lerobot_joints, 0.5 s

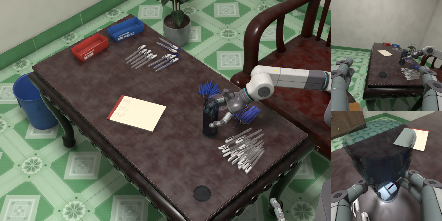R joints -11 46 37 123 -116 46 -98, 596 -434 86, 79 13 -59, 15 -99 -1, 51, tips 0 -36 145, 12 31 147, -12 32 146. L joints 4 41 7 144 -90 38 -124, 495 97 256, 54 -83 -10, -82 -55 13, 126, tips 0 75 145, 12 -74 147, -12 -74 147. Torso joints 37. Camera 651 763 1412, 7 -68 -73, -100 -4 -6
{"right_j1.pos": -11.3, "right_j2.pos": 46.2, "right_j3.pos": 37.0, "right_j4.pos": 122.9, "right_j5.pos": -116.0, "right_j6.pos": 46.4, "right_j7.pos": -98.5, "right_grip.pos": 40, "right_thumb_x.pos": 0.0, "right_thumb_y.pos": -36.2, "right_thumb_z.pos": 145.3, "right_index_x.pos": 11.5, "right_index_y.pos": 30.9, "right_index_z.pos": 146.8, "right_middle_x.pos": -11.5, "right_middle_y.pos": 32.3, "right_middle_z.pos": 146.5, "left_j1.pos": 4.3, "left_j2.pos": 40.8, "left_j3.pos": 7.3, "left_j4.pos": 143.6, "left_j5.pos": -89.5, "left_j6.pos": 38.1, "left_j7.pos": -124.5, "left_grip.pos": 100, "left_thumb_x.pos": 0.0, "left_thumb_y.pos": 75.2, "left_thumb_z.pos": 145.4, "left_index_x.pos": 11.5, "left_index_y.pos": -74.1, "left_index_z.pos": 146.5, "left_middle_x.pos": -11.5, "left_middle_y.pos": -74.1, "left_middle_z.pos": 146.5, "t1.pos": 37.2}

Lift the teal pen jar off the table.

{"right_j1.pos": -6.0, "right_j2.pos": 49.4, "right_j3.pos": 38.2, "right_j4.pos": 123.7, "right_j5.pos": -116.2, "right_j6.pos": 52.5, "right_j7.pos": -87.8, "right_grip.pos": 28, "right_thumb_x.pos": 0.0, "right_thumb_y.pos": -18.9, "right_thumb_z.pos": 141.5, "right_index_x.pos": 11.5, "right_index_y.pos": 18.0, "right_index_z.pos": 143.8, "right_middle_x.pos": -11.5, "right_middle_y.pos": 18.2, "right_middle_z.pos": 143.5, "left_j1.pos": 4.3, "left_j2.pos": 40.8, "left_j3.pos": 7.2, "left_j4.pos": 143.6, "left_j5.pos": -89.5, "left_j6.pos": 38.1, "left_j7.pos": -124.5, "left_grip.pos": 100, "left_thumb_x.pos": 0.0, "left_thumb_y.pos": 75.2, "left_thumb_z.pos": 145.4, "left_index_x.pos": 11.5, "left_index_y.pos": -74.1, "left_index_z.pos": 146.5, "left_middle_x.pos": -11.5, "left_middle_y.pos": -74.1, "left_middle_z.pos": 146.5, "t1.pos": 37.2}
